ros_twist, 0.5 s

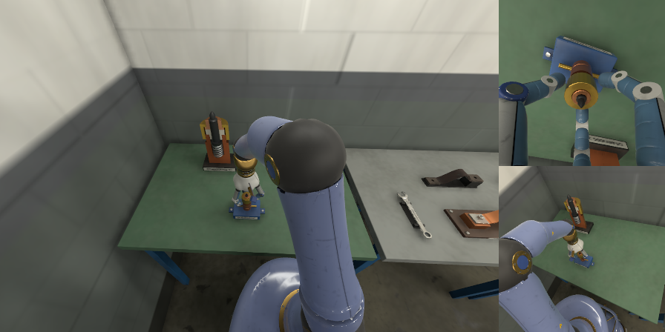R 432 183 105, -1 0 -100, 21 98 0, 47, tips 0 -32 147, 28 16 147, -27 16 146. Base. Camera 20 154 724, 68 3 -73, 4 -100 0

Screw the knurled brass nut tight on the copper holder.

twist: {linear: {x: 0.000, y: -0.001, z: -0.001}, angular: {x: 0.00, y: -0.01, z: 1.98}}
gripper: {position: 0.042}
thumb: {thumb_x: 0.000, thumb_y: 0.008, thumb_z: 0.000}
index: {index_x: -0.008, index_y: -0.004, index_z: 0.002}
middle: {middle_x: 0.003, middle_y: -0.003, middle_z: 0.002}
cmd_vel: {linear: {x: 0.000, y: 0.000}, angular: {z: 0.000}}
